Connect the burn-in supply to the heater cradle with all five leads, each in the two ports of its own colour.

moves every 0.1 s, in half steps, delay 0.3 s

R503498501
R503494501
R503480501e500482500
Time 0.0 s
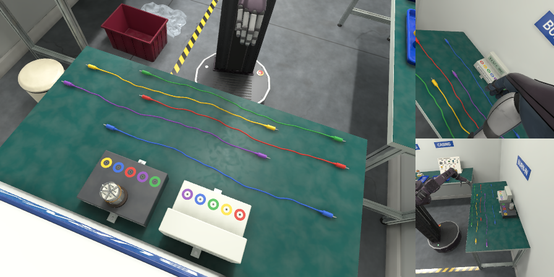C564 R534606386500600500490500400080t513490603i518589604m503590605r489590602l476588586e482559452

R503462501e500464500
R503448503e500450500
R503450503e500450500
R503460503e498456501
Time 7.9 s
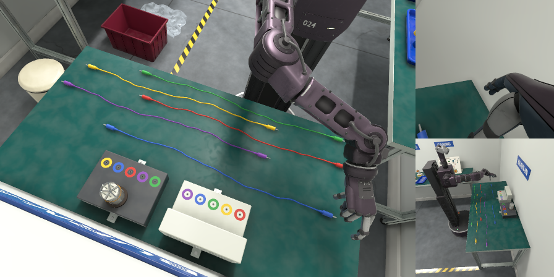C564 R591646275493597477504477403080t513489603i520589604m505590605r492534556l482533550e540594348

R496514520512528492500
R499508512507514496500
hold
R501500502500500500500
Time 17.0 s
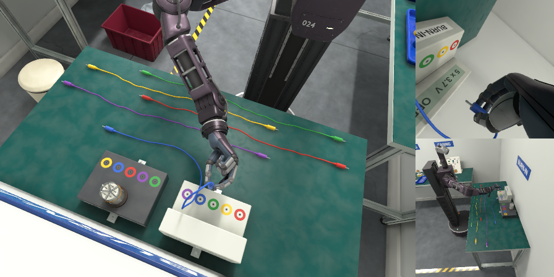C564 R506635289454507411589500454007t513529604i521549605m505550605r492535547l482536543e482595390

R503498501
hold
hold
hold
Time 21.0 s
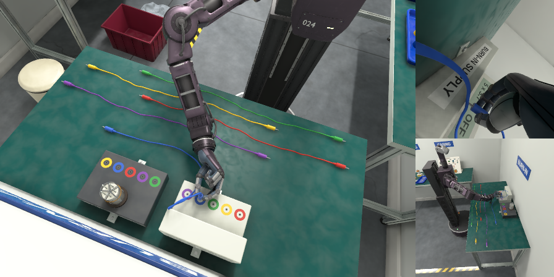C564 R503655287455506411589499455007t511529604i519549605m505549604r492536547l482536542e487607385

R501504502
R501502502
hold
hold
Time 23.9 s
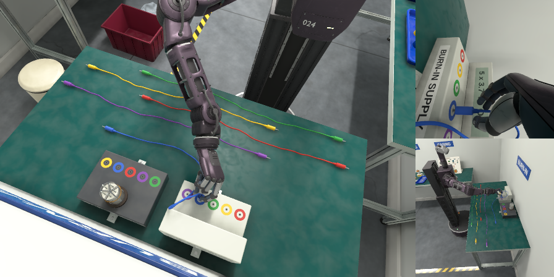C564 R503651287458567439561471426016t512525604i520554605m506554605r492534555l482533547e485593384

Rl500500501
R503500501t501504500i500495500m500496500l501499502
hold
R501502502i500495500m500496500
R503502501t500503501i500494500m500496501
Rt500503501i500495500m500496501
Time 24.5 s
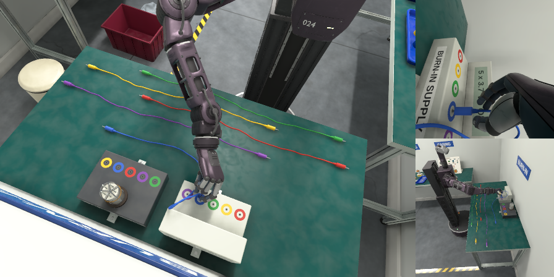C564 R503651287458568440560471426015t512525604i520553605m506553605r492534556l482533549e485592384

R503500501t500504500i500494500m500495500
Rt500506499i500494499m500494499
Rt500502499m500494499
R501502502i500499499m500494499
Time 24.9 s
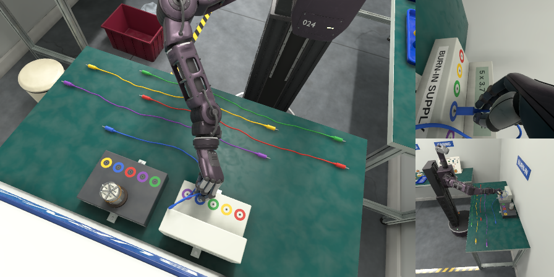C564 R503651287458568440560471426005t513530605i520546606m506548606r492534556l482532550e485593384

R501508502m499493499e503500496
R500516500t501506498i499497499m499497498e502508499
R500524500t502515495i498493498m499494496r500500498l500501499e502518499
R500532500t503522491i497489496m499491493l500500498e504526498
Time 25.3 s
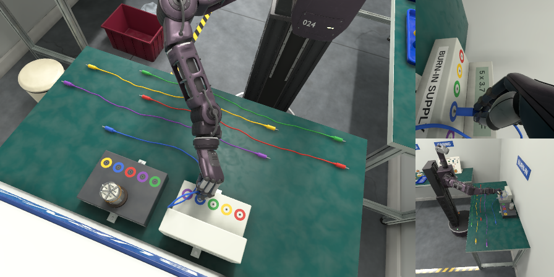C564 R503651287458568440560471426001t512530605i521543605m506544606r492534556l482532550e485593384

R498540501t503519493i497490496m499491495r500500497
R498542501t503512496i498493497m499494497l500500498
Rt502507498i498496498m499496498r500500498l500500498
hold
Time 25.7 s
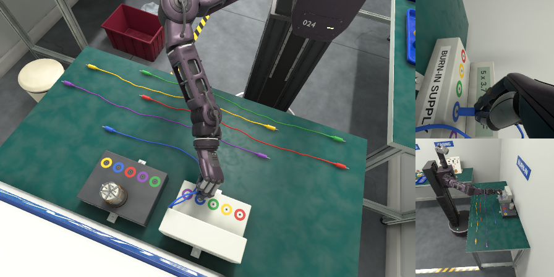C564 R503653287458567439560470426000t511532604i521543606m506543605r492534554l482533549e486595383

hold
hold
R498516501t504508498i498492498m499493497r500501499l500501500
R499502503t504509497l500501499
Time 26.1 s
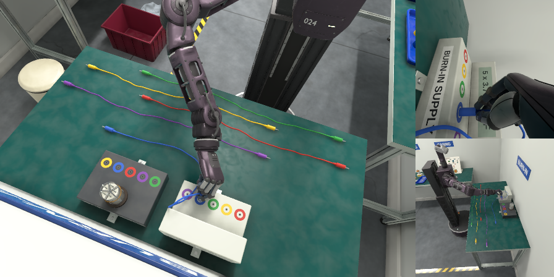C564 R503654287458566438560469426000t510533604i520545606m506545606r492533552l482533546e486597383

R500494500t504510497i498491497m499492496r500501498
R500490500t503509497i498492497l500501498
R500488500t502507498i499494498m500494497r500501498
R501486502
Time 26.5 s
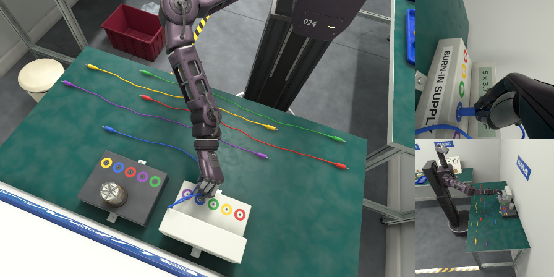C564 R503654287458567439560470426000t511534604i520544606m505545606r492534551l482534546e486595383

Ri498494498
hold
Rt501507498
Rt501505498i498495498m499496498
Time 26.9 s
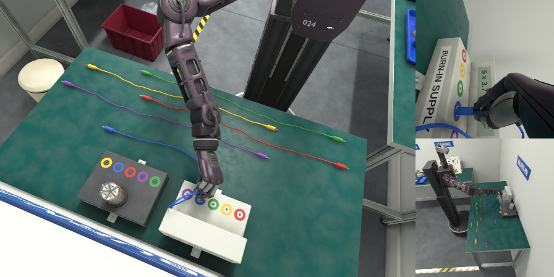C564 R503653287458568440560471426000t512533604i521544606m506543606r492535549l482534544e486594383

Rr500500501l500500501
Rt500504499i499496499m499498499
R502498504t500500499i500502500m500503500r500499503l500500502
R502500504t500495500i500509500m500509500r500499504l501499504
Rt500493500i500510499m500511499r499500503
R504498504t500493500i500509498m500510499r499500503l500499503
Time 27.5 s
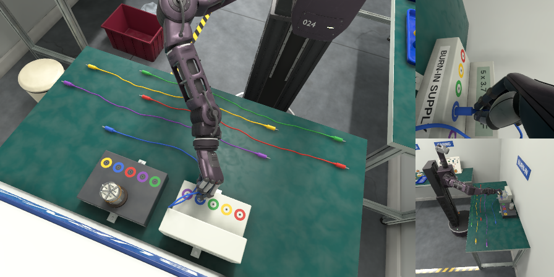C564 R503652287458568440560471426000t513532604i520544606m505543606r492535550l482534545e486593383

R509492509i499504499m500505500r500500502l500499502
R513478516
R520466526
R522450534m500499500
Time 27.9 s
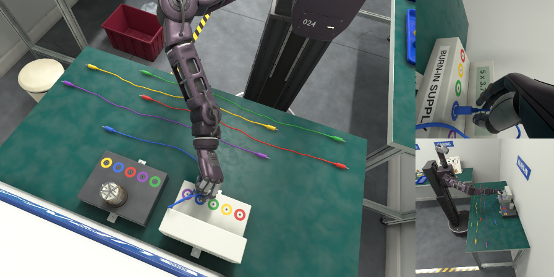C564 R503652287458568440560471426014t513526604i520553605m505553605r491535553l482533549e486593384

R525432541
R522422538e480454541
R517420534e481462543
R513430527
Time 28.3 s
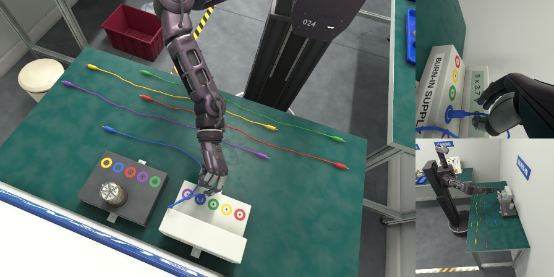C564 R506646291458568440560471426017t513525604i519554605m505555605r492534555l482533550e484588386

R510440520
R508462512
R504480507
hold
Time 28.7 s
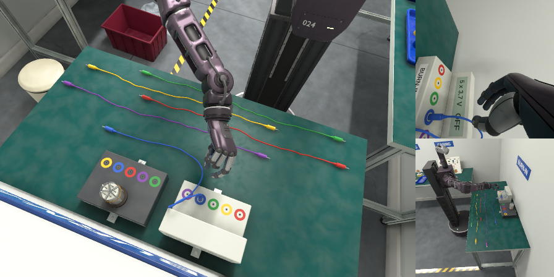C564 R509632298458568440560471426017t513524604i519554605m505554605r492534555l482533550e481581393

hold
hold
B500499500
B497493500
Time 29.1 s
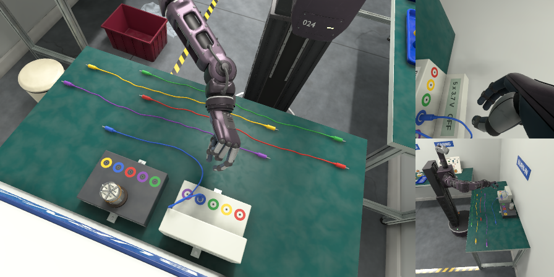C564 R509627299458568440560471426017t513524604i519554605m505554605r492534555l482533550e480578395

B493481500
R499500503 B488466500
B485455500
B482448500
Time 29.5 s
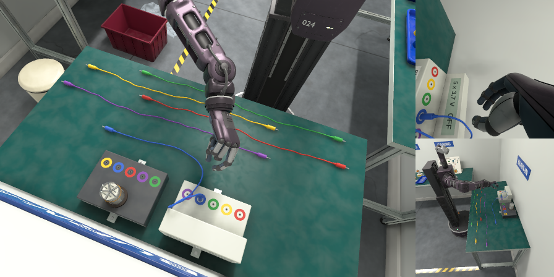C564 R509627300458568440560471426017t513524604i519554605m505554605r492534555l482533550e480578396

B482446500
B483449500
B485457500
B489468500
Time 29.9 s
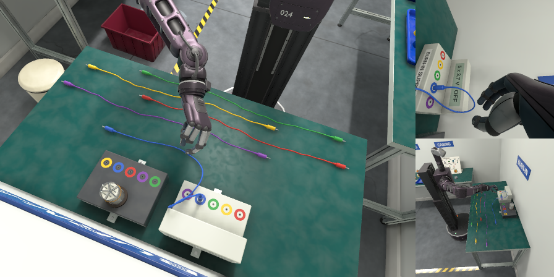C564 R491627311458568440560471426017t513524604i519554605m505554605r492534555l482533550e465578405

B494482500
hold
hold
hold
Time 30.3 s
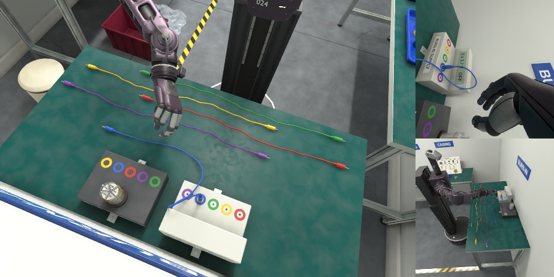C564 R476627320458568439560471426017t513524604i519554605m505554605r492534555l482533550e448578415

hold
hold
hold
hold
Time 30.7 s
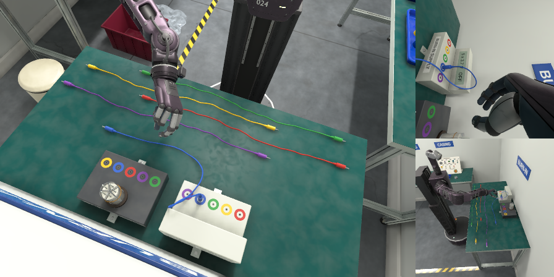C564 R477627320458568440560471426017t513524604i519554605m505554605r492534555l482533550e447578416

hold
R485502510503504496500
R463506521504512491500e485516532
R437512531511522481500e480516546
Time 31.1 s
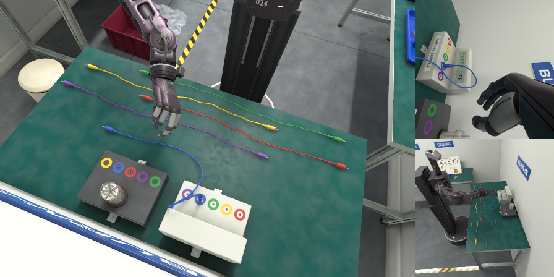C564 R476627320458568440560471426017t513524604i519554605m505554605r492534555l482533550e447578416

R423516539516532474500e480520550
R410518543520540468500
R401520548523546466500e486510552
R396524548524550463500e488510544
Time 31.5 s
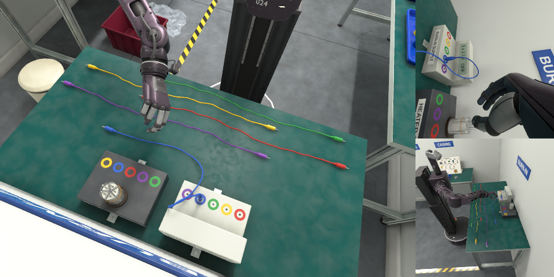C564 R468629324459574447550470419017t513524604i519554605m505554605r492534555l482533550e445580421

R396530548524550463500e490518538
R400546546523550461500e494516523
R404560546523550461500e497510513
R414576539525548461500e501510493
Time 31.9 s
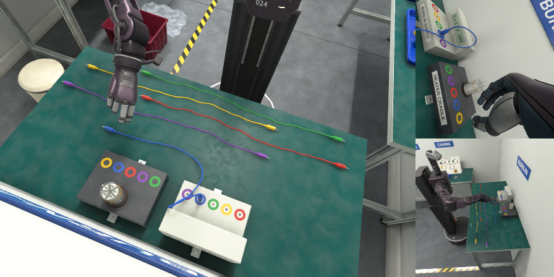C564 R449634334465589471517475405017t513524604i519554605m505554605r492534555l482533550e442582430

R427584532524546463500
R442584527518536473500
R457572522511522486500
R472554516
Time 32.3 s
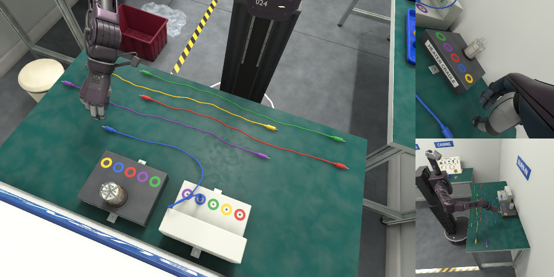C564 R432647343484599494481491402017t513524604i519554605m505554605r492534555l482533550e441584433

R481538512
R492520506
R497506504500500500500
hold
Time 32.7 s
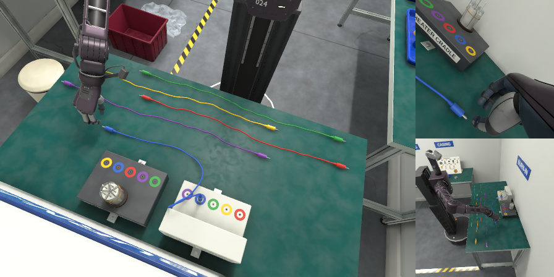C564 R424660347494600502468500405017t513524604i519554605m505554605r492534555l482533550e442588429

R503498501
hold
R507502496
R513506494498502501500
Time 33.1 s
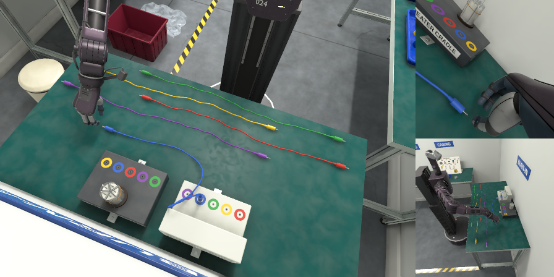C564 R423662347494600502468500405017t513524604i519554605m505554605r492534555l482533550e442589428

R519514488498504501500
R525520487500506500500
R526526485500506500500
R523532488500506500500
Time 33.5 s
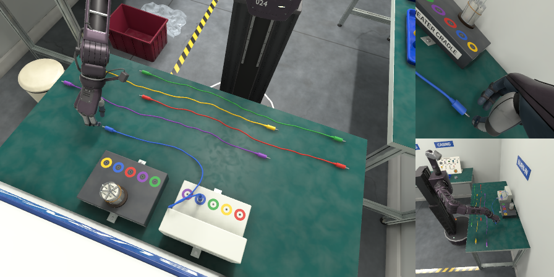C564 R424663346494600502467500406017t513524604i519554605m505554605r492534555l482533550e442589428

R516534492
R510532497
R504526500
R503520501
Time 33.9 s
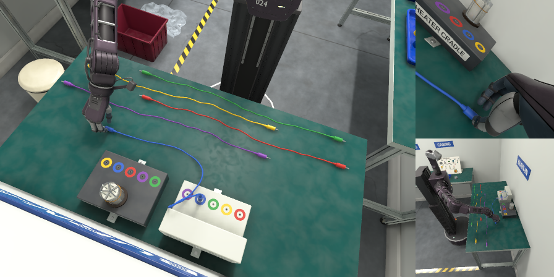C564 R428668344494600502463500407017t513524604i519554605m505554605r492534555l482533550e443591424

R502510499
hold
Rt500503499m500499499
Rt500505499i500499500m500497499r500500498l500500498
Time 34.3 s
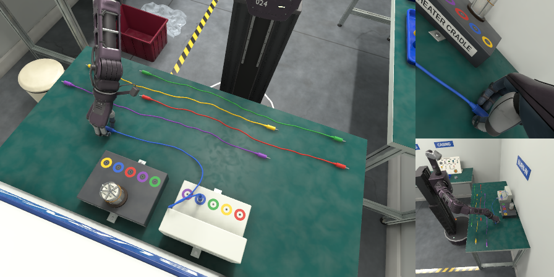C564 R428673343494600502463500407017t513524604i519554605m505554605r492534555l482533550e444594422

hold
R503502501500500500500r500500498l501500498
Rt500502500r500500498l501500498
Ri500499500r500500498
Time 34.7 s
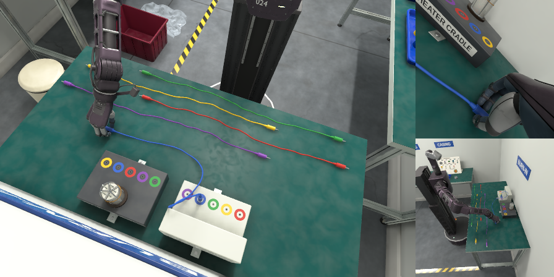C564 R428673343494600502463500407013t513527603i519553605m505552604r492534554l482533549e444594421

R502504504t501508498i500496499m500496499r500500498
Rt502516494i499492498m499492497r500500498l500501498
R502506504t502518493i499491497m499490496r500500498
Rt502518493i499490497m499489496r500500498l500500498
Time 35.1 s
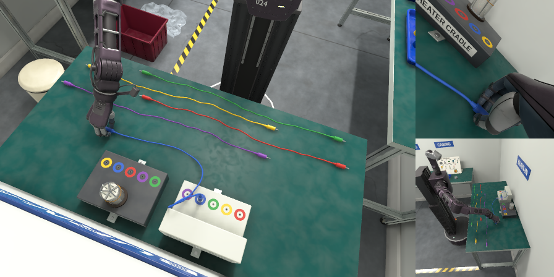C564 R428673343494600502463499407011t513528604i519553605m505552604r492534552l483533547e444594421

Rm500490495r500500498l500501498
Ri499489497
Rm500489495r499501498
Rt501518492l500501499
